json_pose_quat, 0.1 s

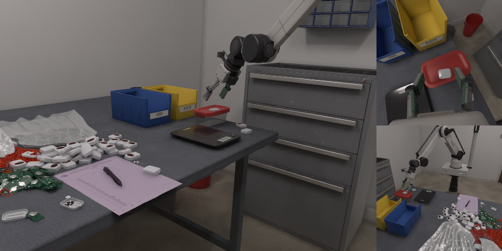R 846 -346 126, 56 -13 -82, -22 -97 0, 77. Camera 123 679 347, 62 -74 -27, -76 -65 3
{"arm": {"position": [0.846, -0.346, 0.126], "rotation": [0.035, 0.947, -0.107, 0.302], "gripper": 0.077}}

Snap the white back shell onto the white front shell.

{"arm": {"rotation": [0.036, 0.947, -0.108, 0.302]}}
